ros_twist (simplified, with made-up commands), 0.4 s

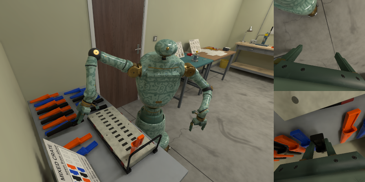R 359 -653 832, 30 -46 -84, 88 47 6, 35. L 338 326 627, 0 0 -100, 0 100 0, 110. Base. Camera 1149 -400 1515, -85 16 -49, 16 99 6

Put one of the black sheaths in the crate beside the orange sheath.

right_twist: {linear: {x: 0.073, y: 0.121, z: 0.138}, angular: {x: 0.48, y: -0.12, z: -0.47}}
right_gripper: {position: 0.025}
left_twist: {linear: {x: 0.000, y: 0.000, z: 0.000}, angular: {x: 0.00, y: 0.00, z: 0.00}}
left_gripper: {position: 0.110}
cmd_vel: {linear: {x: 0.000, y: 0.000}, angular: {z: 0.000}}
